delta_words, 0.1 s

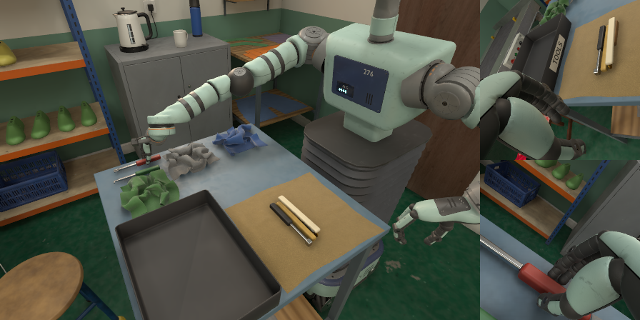R -333 562 751, -21 97 -12, -52 -1 86, 19, tips 13 24 105, 18 53 105, 3 58 105. L 318 412 305, -1 100 0, 97 1 -23, 31, tips 13 -18 104, 17 -61 106, 4 -61 106. Base. Camera 576, -1 60 80, 100 1 0

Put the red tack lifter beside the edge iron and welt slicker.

R right 1 down 2 near 1 tipaway 0 close 8t500504500i500495500m500497500 L right 0 close 1t500500500i500500499m500500500 B500500500
